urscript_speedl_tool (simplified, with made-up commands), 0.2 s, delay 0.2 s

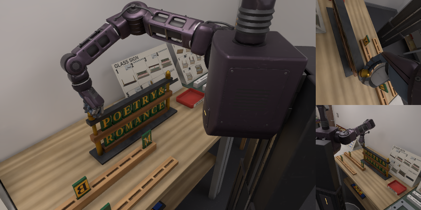R -255 489 648, -40 91 8, 90 41 -17, 21, tips 12 22 104, 20 54 105, 5 56 105, -8 34 54, -18 33 49. Base. Camera 729, -1 58 82, 100 1 0

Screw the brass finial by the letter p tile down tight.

speedl(in_tool([-0.001, -0.002, 0.003, -0.01, 0.88, 1.92]), a=5)
rq_move(239)
set_thumb([0.000, 0.000, 0.000])
set_index([-0.002, 0.000, -0.005])
set_middle([0.000, 0.000, 0.000])
set_ring([0.000, 0.000, -0.006])
set_little([0.000, 0.000, -0.008])
set_base([0.000, 0.000, 0.00])
